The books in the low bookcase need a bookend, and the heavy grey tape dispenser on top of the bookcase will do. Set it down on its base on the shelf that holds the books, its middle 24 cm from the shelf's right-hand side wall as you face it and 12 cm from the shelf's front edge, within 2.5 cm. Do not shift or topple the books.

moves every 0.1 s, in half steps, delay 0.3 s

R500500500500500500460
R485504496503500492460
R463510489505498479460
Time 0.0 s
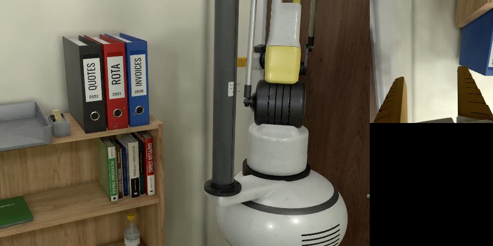C518 R546573675448507585418523448111e566489561

R435516481511496463500
R411522475513496451500
R400526470514494444466
R397528469515490441500
R395528470514488439500
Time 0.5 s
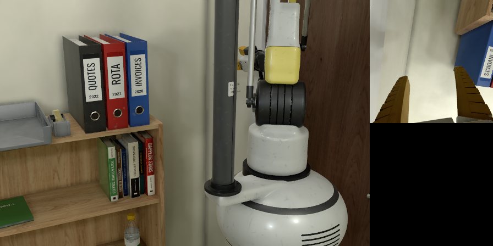C518 R534576671449514585427546449075e562488557

R398528470513486440500
R398528470513484442500
R395528470513482442500
R394528470513480442500
R395528470513478442500
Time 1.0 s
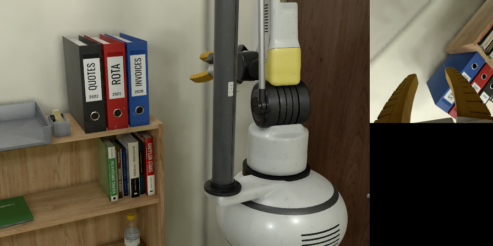C518 R506583663452529583469583453066e556487549

R397526469512476443500
R398526470510476444500
R395528470511474445500
R394528470511472445500
R396528471509470446500
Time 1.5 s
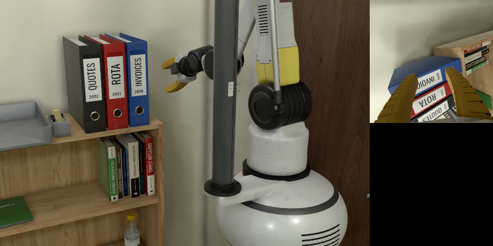C518 R479590655456544579524590464066e549487550

R395528470509468446500
R397528469507466447500
R395528470507464447500
R398528470506464450500
R396526471506462450500
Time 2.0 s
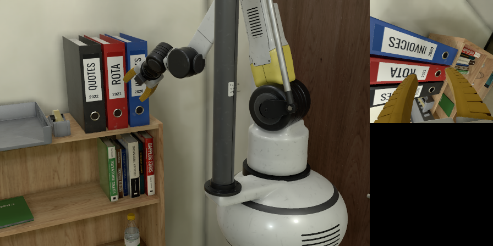C518 R453597647461555573568571483066e539490554

R396526471505462453500
R396528471505460453500
R396528476504458453500
R393530482504456453500
R399530495503466465500
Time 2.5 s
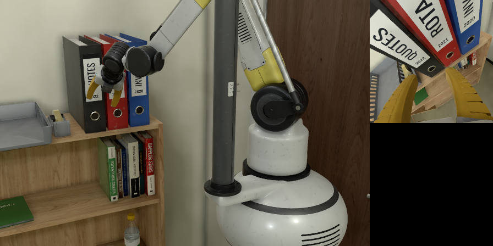C518 R426604640467568565594532514066e523496557

R403530511500476478500
R421526526499486489500
R446520536
R475512530
hold
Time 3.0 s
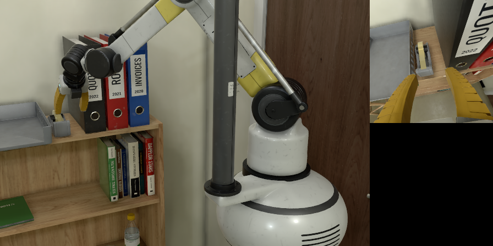C518 R397613639472577558590499544066e501512563

R500500504501500502500
hold
R501500502500500500487
R497502513
R488508530500502500500
R480512546
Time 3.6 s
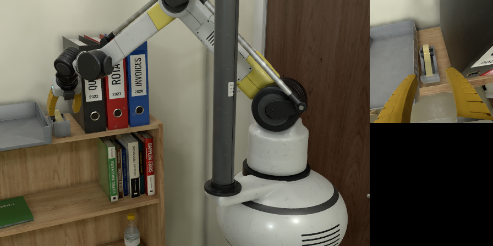C518 R393615643472577558590500544066e498515565

R479516555501502502500
R479518557501502502500
R481526552
R482532540
R486536530
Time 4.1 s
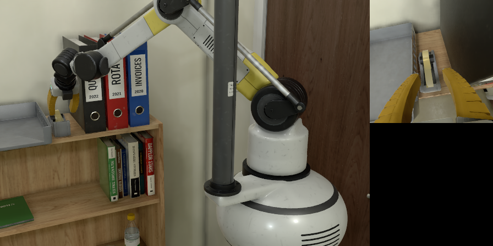C518 R389617653473577558590500543053e494523571

R496528520
R508514512
R517502507
R518500509
R515502508
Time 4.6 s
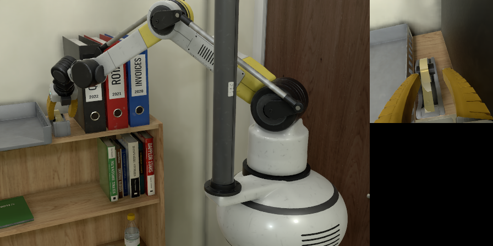C518 R386625662473577558590500543053e490530576

hold
R500500500
R495498494
R487498488
R485498487
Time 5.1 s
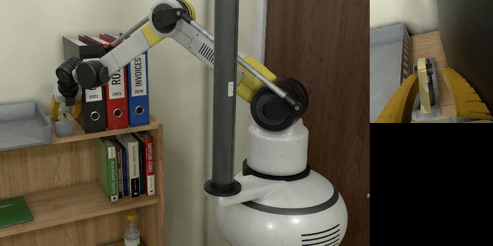C518 R389625663472577558590500543054e492529576

R488498490
hold
hold
R498500501500500500512
R498502501500502500500
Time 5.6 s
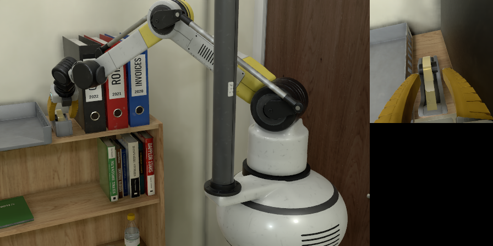C518 R386625661473577558590500543053e490530575

R500504500500504500500
hold
R500506500500502500500
R499520503
R497536504
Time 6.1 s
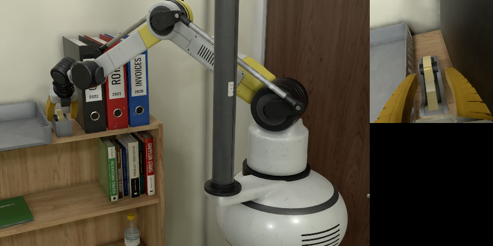C518 R386625661473577559591500541066e490530575

R498538505
R499532503
R499516503
hold
R500500500
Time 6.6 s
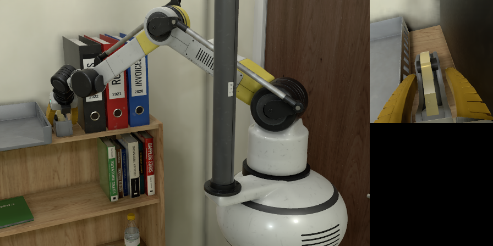C518 R386632662474576559591500541066e488534576

hold
R500500500500500500460
R500500500500500500460
R500500500500500500460
hold
R503500501500500500490
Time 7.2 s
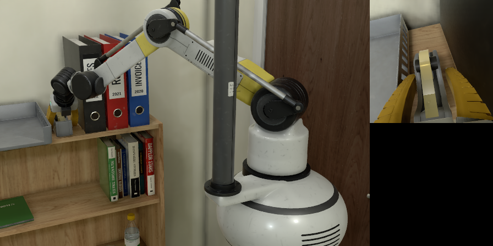C518 R386633662474577559591500541065e487536577

R501500502500500500490
R503498501500500500490
R508488494
R517478480
R529470454
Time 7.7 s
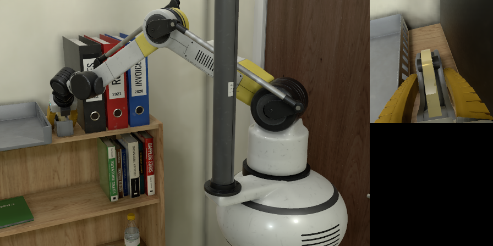C518 R385633661474577559591500540056e487536577

R538466434
R544474422
R546486417
R543492416
R542492414
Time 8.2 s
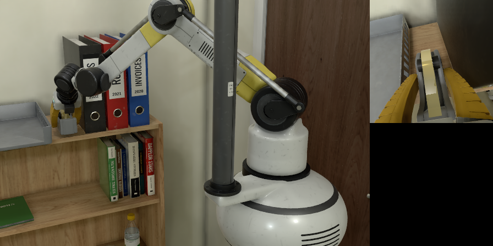C518 R392628651474576559591500541056e491526572

R544492418
R541492421
R533494437
R525494452
R513496473
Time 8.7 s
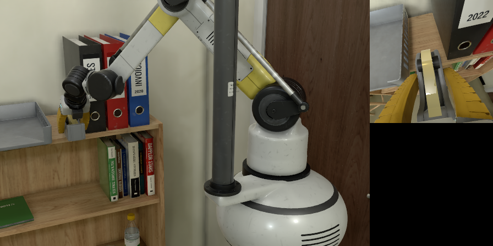C518 R404626629474576559591500541056e498514562

hold
hold
hold
hold
R502502499e502506499
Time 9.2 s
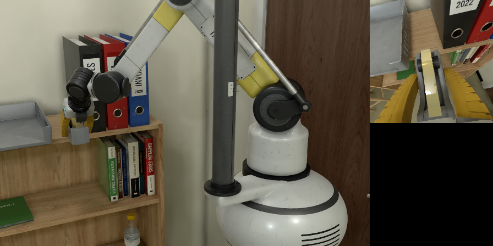C518 R408626621474577559591500541056e501510557

R502516499e502518499
R502532499e502532499
R500542500e498540501
R500548500e494544501
R501542497e498540501
R501534497e504536498
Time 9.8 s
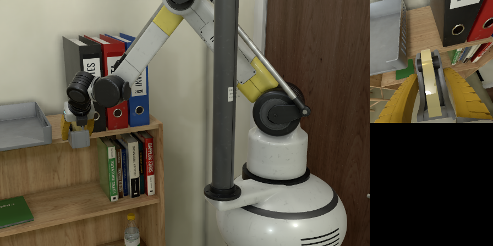C518 R408631621474577559591500541056e500516557

R502534499e504536498
R502534499e502536499
R500534500e504536498
R501534497e504538498
R502536499e504538498
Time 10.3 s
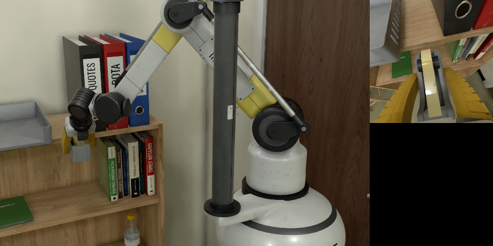C518 R408643621474577559591500541056e500527557

R502536499e502538499
R500536500e502540499
R499534498e505540497
R501526497e509534496
R502514499
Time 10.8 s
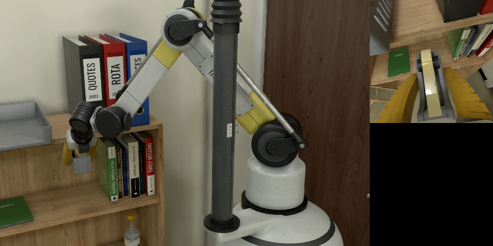C518 R408653621474577559591500541056e500535557

R502500499
hold
hold
hold
R501500502
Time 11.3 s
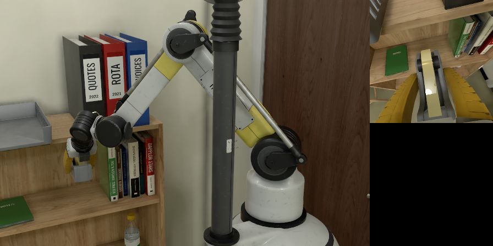C518 R408659621474577559591500540056e501542557

R503514519
R504530540
R507550564
R508562574500498500500
R509566581
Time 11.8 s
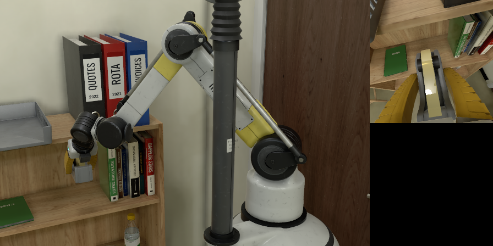C518 R408661624474577559591500540056e500543558

R508566583
R504568585
R499568583500498500500
R494568581
R491568585
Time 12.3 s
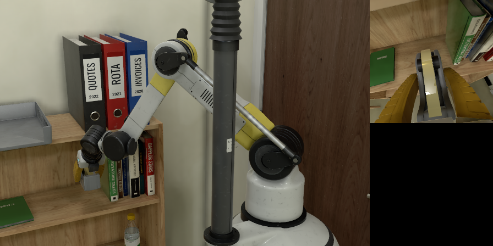C518 R410679645473576559591500541056e493556571

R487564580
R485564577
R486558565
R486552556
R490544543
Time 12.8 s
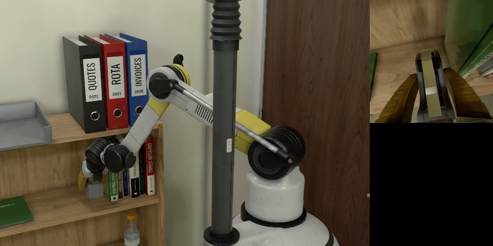C518 R407700670473577558591500542056e487581587

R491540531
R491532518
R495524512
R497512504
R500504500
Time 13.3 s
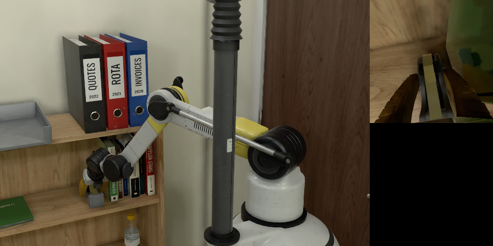C518 R404712680473577558591500542056e487595593

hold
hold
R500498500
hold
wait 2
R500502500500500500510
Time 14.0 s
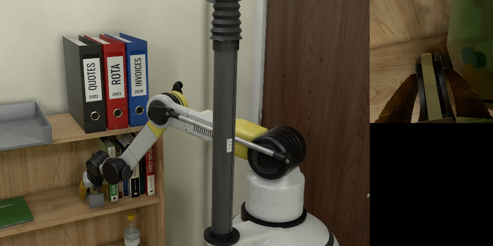C518 R404714681473577558591500542056e486599593

R500502500500500500509
hold
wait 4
R505492488
R513480473
R521466449
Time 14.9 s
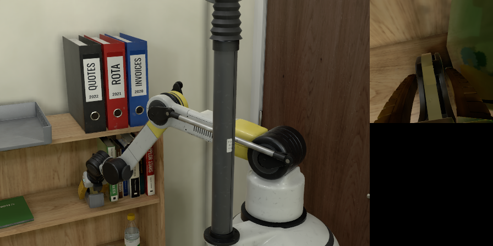C518 R404714681473577558591500542065e486599593

R531458428
R536458415
R539464407
R538472405
R534478407
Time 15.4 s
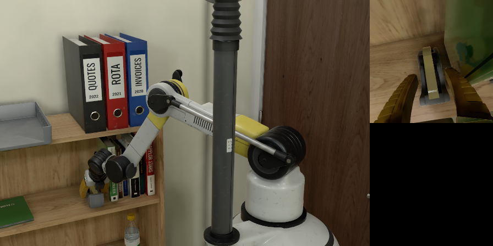C518 R408708671473576559591500542065e487587590

R530482420
R525488438
R514494462
hold
R499500498
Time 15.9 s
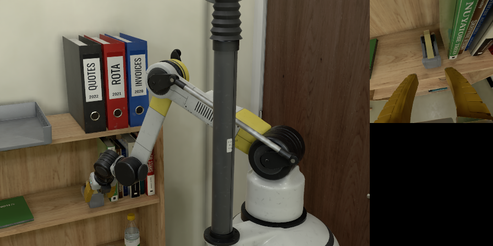C518 R418700647472576559591500542065e487572579

hold
hold
hold
hold
hold
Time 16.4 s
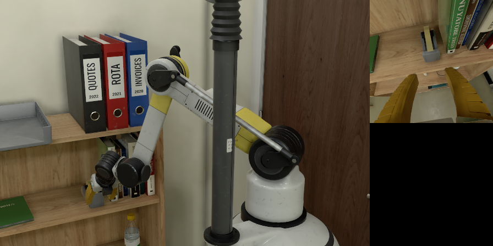C518 R420699642473576558591500542065e487569577

hold
hold
hold
hold
hold
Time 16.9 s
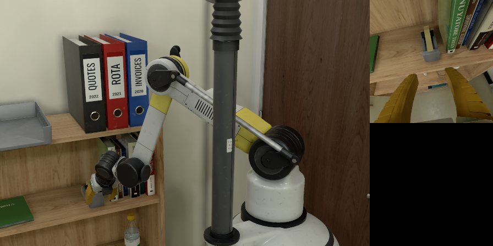C518 R420699642473577558591500542065e487569577

done
